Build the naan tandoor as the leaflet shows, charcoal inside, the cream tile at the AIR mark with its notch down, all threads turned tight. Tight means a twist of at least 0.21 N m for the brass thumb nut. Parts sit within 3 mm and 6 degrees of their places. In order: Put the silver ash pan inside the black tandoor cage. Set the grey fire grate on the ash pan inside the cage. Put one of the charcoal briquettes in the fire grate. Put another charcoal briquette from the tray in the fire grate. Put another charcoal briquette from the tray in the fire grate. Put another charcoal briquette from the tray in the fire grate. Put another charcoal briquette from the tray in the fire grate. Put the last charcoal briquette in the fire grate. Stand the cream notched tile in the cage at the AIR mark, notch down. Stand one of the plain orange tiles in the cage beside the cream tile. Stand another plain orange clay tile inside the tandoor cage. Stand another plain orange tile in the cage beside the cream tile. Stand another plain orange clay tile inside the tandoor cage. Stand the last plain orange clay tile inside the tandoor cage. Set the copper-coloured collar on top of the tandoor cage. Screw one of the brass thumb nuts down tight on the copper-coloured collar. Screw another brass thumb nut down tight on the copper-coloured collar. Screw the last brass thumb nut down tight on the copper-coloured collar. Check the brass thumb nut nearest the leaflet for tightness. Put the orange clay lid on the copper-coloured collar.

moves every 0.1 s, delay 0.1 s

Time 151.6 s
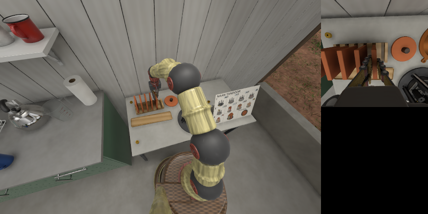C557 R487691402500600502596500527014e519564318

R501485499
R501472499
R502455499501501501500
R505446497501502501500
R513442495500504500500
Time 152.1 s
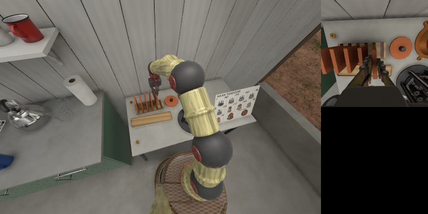C557 R488677402499600502597500526014e521557313

R522445491499505500500
R532452487499505500500
R538457483500506500500
R544463481500506499500
R546467480500507499500
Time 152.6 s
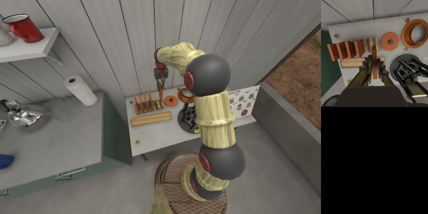C557 R503655395499600502599500517014e531545300

R548471480499507500500
R549474479499507500500
R551476478499507500500
R552478478499507499500
R552479478499507499500
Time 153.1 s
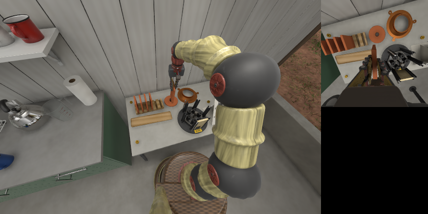C557 R527643386499600501600501505014e541537287

R552481478499507499500
R552482478500508499500
R553483477500508499500
R553483477499507499500
R553483477499507500500
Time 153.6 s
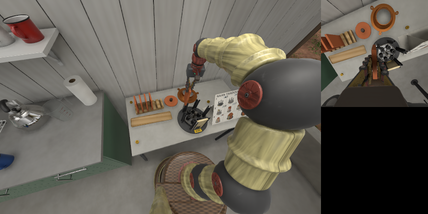C557 R552636375500600501600500492014e547533275

R554485478499507499500
R554486478500507499500
R554489477499507499500
R554492477499506499500
R554500477499506499500
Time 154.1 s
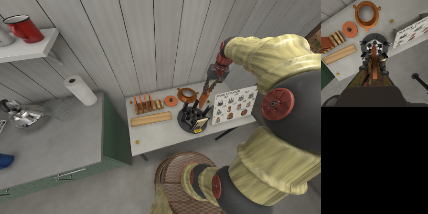C557 R578630364500600500598500481014e551531268

R551508478500505499500
R539524483500505499500
R525535489500504499500
R511537495
R503528498
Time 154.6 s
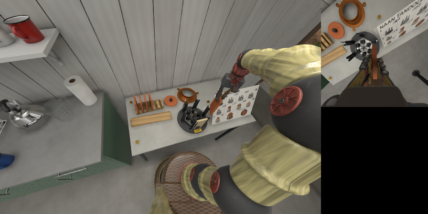C557 R594643357500600500596500473014e555533269

R499514499
R499504498
R499497499500500500500
hold
hold
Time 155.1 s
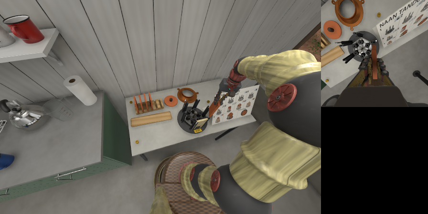C557 R594647357500600500596499473014e556533271

hold
hold
R499498499
hold
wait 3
R499499500
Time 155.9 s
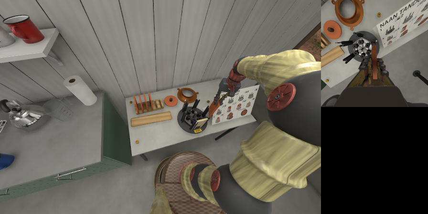C557 R594648357500600499596499473014e556533271

R499500502500499500500
R499502502
R500503501
R500503499
R500503498
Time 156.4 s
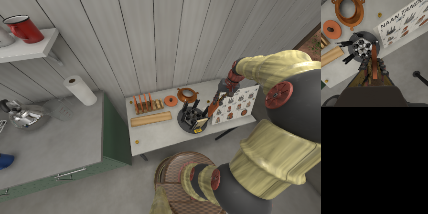C557 R594650358500600499597499474014e557534272

R499502498
R499503498
hold
hold
hold
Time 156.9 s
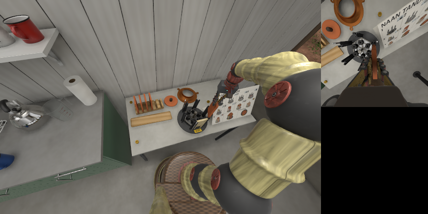C557 R594652358500600499597499474014e557534273

R500509499
R500522499
R499536498
R499541499501500500500
R499545498
R499544498
